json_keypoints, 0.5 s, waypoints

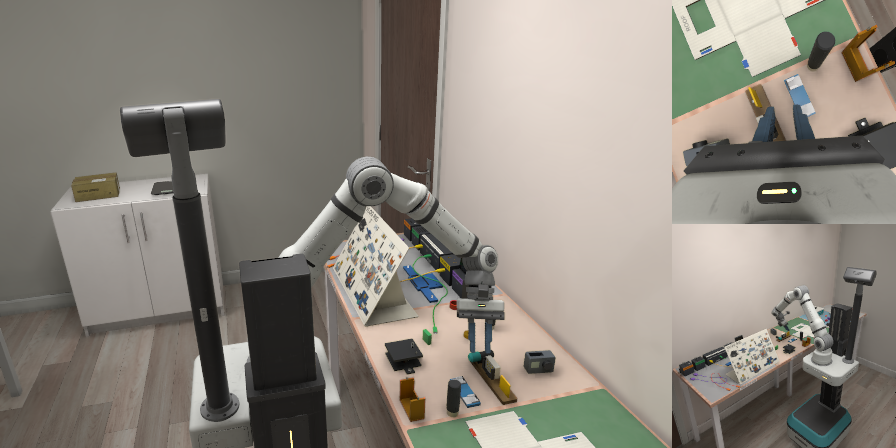R -83 -500 111, -47 16 -87, 32 95 1, 26. Base. Camera -1022 49 900, 90 -18 -39, -21 -98 -3
{"arm": {"points": [-27.3, -519.3, 215.6, -90.7, -521.3, 111.3, -76.2, -478.0, 111.6]}, "base": [0.0, 0.0, 0.000]}

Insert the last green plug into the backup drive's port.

{"arm": {"points": [-25.5, -519.3, 215.7, -89.1, -521.4, 111.4, -74.7, -478.1, 111.8]}, "base": [77.0, 0.0, 0.000]}
